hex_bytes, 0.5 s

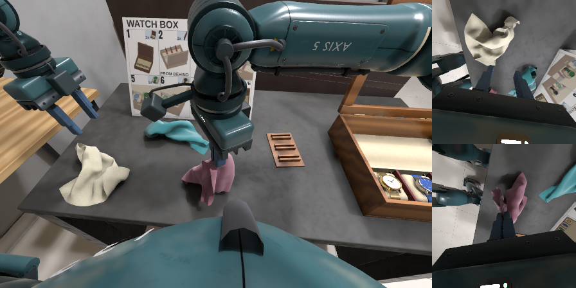R 4 273 205, 1 100 1, -45 -1 89, 3. L -300 278 312, 14 99 -2, 23 -2 97, 44. Base. Head 6 49. Camera 429, 0 75 66, 100 0 0

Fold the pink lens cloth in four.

75C7448577FB80BB7CF1C80080080080080080098F800800800800800
